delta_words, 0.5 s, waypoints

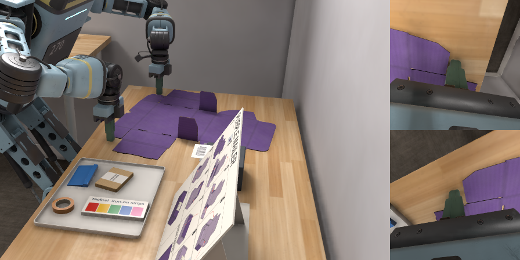R -238 644 1214, 1 100 -1, 30 1 95, 0. L -114 644 1619, 0 100 0, 29 0 96, 0. Base. Camera 656, 2 45 89, 100 -4 0

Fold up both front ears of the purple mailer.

R right 2 down 1 away 12 tipaway 0 L left 4 down 2 near 9 tipaway 0 B500500500
